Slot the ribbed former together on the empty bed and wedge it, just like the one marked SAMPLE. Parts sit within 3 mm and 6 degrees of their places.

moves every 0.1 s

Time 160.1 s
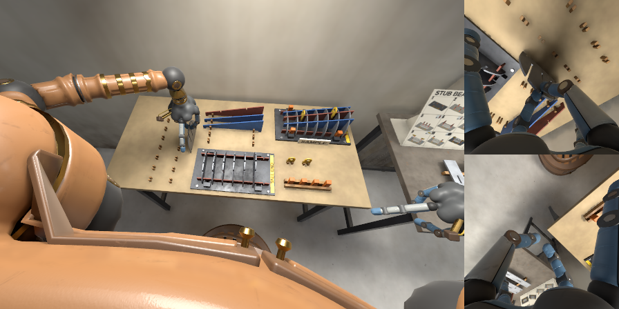C562 R650655280500600500506500600014t500483679i644500659m500517679r357500660e661575176 L449687391500600500400500508000t500508677i638500664m500491678r362500664e365588335 E517562

L500495499i492500505r508500505e501495503
L500488499i492500505r508500505e501491504
L500478499i492500505r508500505
L499464499
L499449499i494500504r506500504
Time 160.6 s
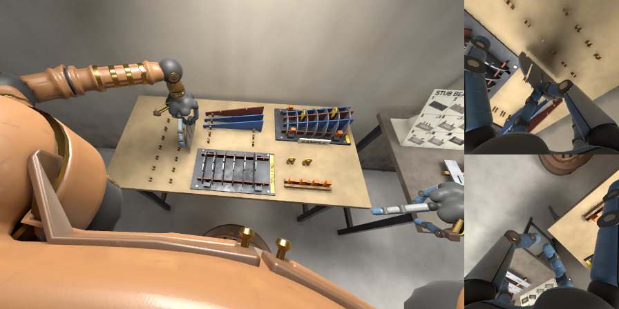C562 R650655280500600500506500600014t500483679i644500659m500517679r357500660e661575176 L449676391500600500400500508000t500508678i626500671m500491678r374500671e364583335 E517562

L501440498i494500504r507500504e496466503
L505439496i493500504r507500504e499465505
L518447489i492500504r507500504e507473511
L534459481e516481519
L546476475e523492525
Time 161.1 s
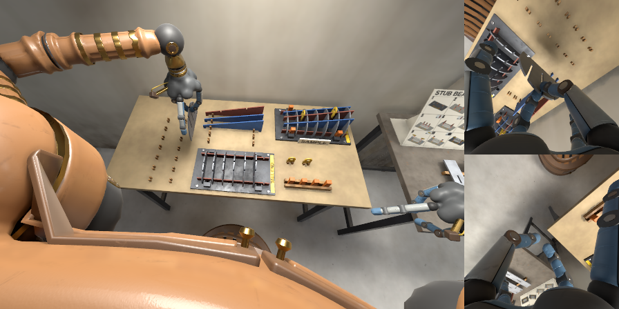C562 R650655280500600500506500600014t500483679i644500659m500517679r357500660e661575176 L457650387500600501400500508000t500508677i617500676m500491678r382500676e365567339 E517562

L552490471e531499530
L555498469e535503532
L554499469e539505532
L553498469e542506531
L553497469e548506531
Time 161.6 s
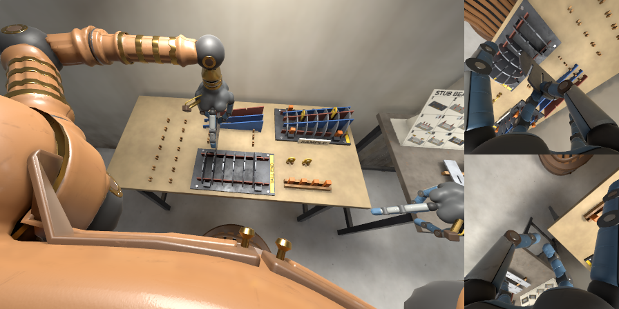C562 R650656280500600500506500600014t500483679i644500659m500517679r357500660e661576176 L489649369500600500400500508000t500508677i616500677m500491678r383500677e383569356 E517562

L553497469e552505530
L554498469500500500500e555508528
L554497469e557507525
L553498469e560506521
L552498469e561506517
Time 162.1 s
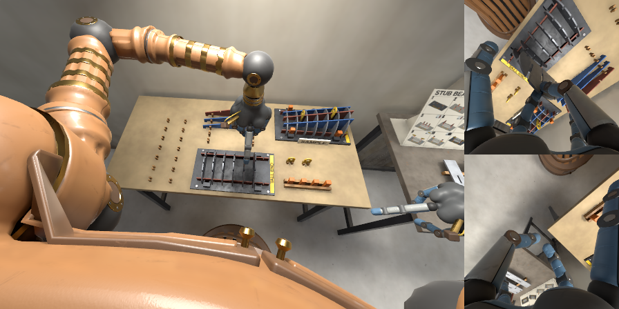C562 R650656280500600500506500600014t500483679i644500659m500517679r357500660e661575176 L516649354499600501400499508000t500508677i616500677m500491678r383500677e414572370 E517562

L551499471e561507513
L545510474e555512508
L536522478e545518503
L521533487e527522499
L507539495e510522497
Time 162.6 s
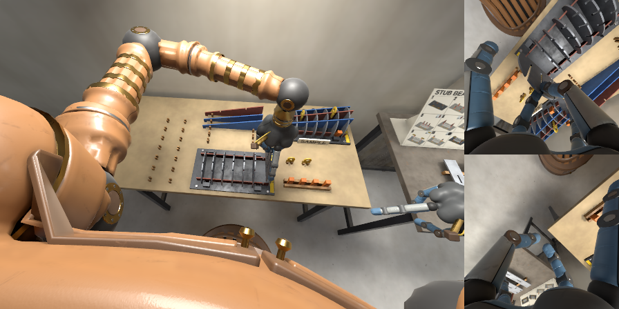C562 R649656280500600500506500600014t500483679i644500659m500517679r357500660e660575176 L539661342499600500400499508000t500508678i616500677m500491678r383500677e440580375 E517562

L499537499e501519497
L497530499e499517497
L498519499e499511498
L499509499
L499502500
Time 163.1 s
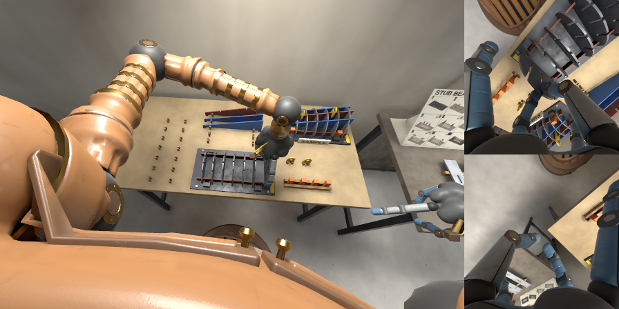C562 R650655280500600500506500600014t500483679i644500659m500517679r357500660e660575176 L539673342500600500400499508000t500508678i616500677m500491678r383500677e441587373 E517562

hold
hold
hold
L498498499
L498500499499501499500
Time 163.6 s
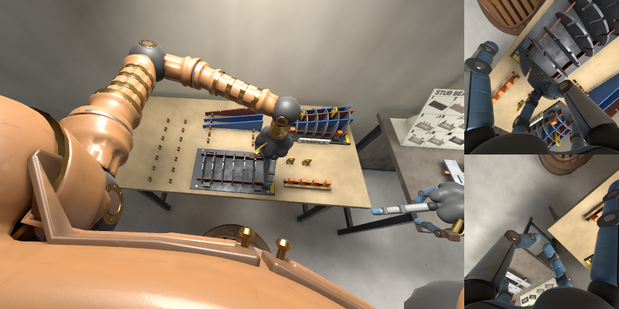C562 R650655280500600500506500600014t500483679i644500659m500517679r357500660e660575176 L539674342500600500400500508000t500508677i616500677m500491678r383500677e441587373 E517562

L498502499
L498502500
L498502499500501500500
L499502499
L499503499
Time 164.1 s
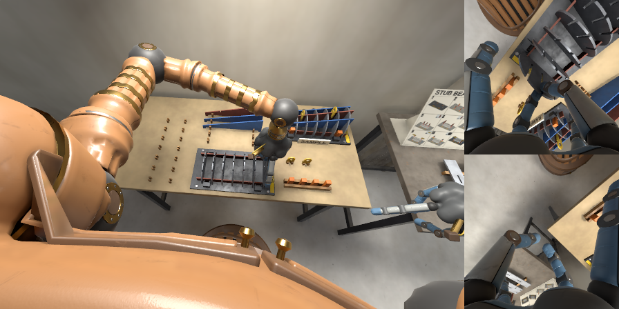C562 R650655280500600500506500600014t500483679i644500659m500517679r357500660e660575176 L539676342500600499400500510000t500508677i616500677m500491678r383500677e440589372 E517562

L499503499
L498502499
L498502500
L499503500
L499503499
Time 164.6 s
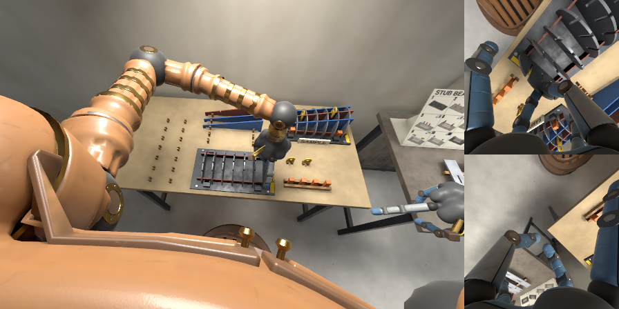C562 R650655280500600500506500600014t500483679i644500659m500517679r357500660e660575176 L539680342500600499400500510000t500508678i616500677m500491678r383500677e440591372 E517562

L499502499
L498502499
L498503499
L499503499
L499502499
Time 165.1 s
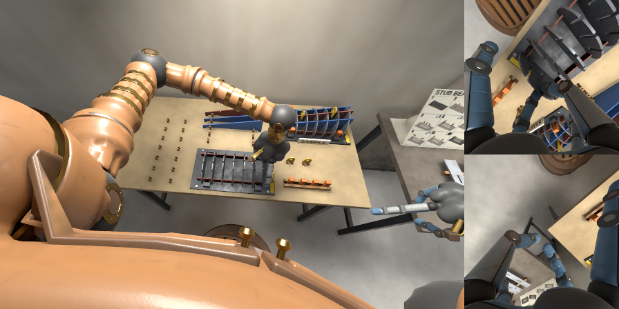C562 R650655280500600500506500600014t500483679i644500659m500517679r357500660e660575176 L539682342500600499400500510000t500508678i616500677m500491678r383500677e440593372 E517562

L499502499
L499503499
L499502499
L498501499
hold
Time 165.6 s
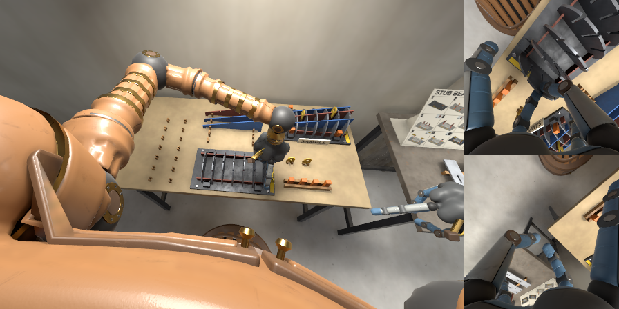C562 R650655280500600500506500600014t500483679i644500659m500517679r357500660e660575176 L539684342500600500400500510000t500508677i616500677m500491678r383500677e440594371 E517562

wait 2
L499502499t500486491m500521486
Lt500501500m500501500
L498501499m500499500
L498499499t500501500m500498500
L498492499t500501499m500498499
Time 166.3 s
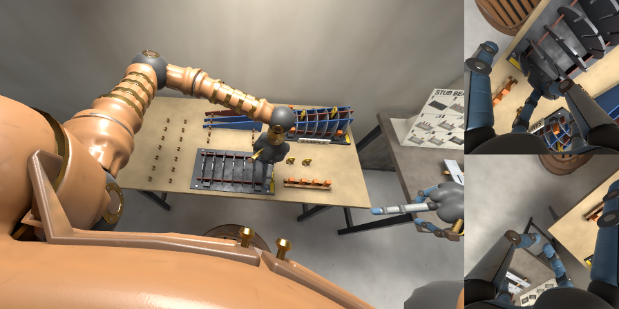C562 R650655280500600500506500600014t500483679i644500659m500517679r357500660e660575176 L539683342500600499400500510003t500511678i616500677m500488679r383500677e440594371 E517562

L498483500501499500500t500502499m500498499
L496473505500496499500t500505500i512500494m500496500r488500494
L492470513500491499500i520500489m500496501r481500489e487485503
L485483527499482498500t500503501i520500488r482500489e475493499
L480499538498473497500i516500489r485500489e465506494
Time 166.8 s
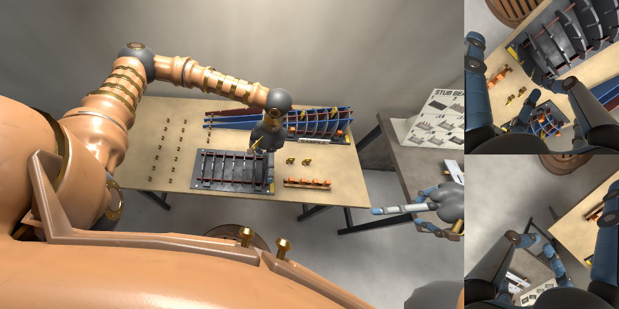C562 R649655280500600500506500600014t500483679i644500659m500517679r357500660e660575177 L534673351503600499401503489012t500516678i636500666m500484679r365500666e433589372 E517562

L477507543498469496500i511500491r488500491e461513490
L477508544498469496500t500501500i507500494e465513489
L477507544498469496500r496500496
L477508543498470496500i505500496
L477507543497470497500r498500498
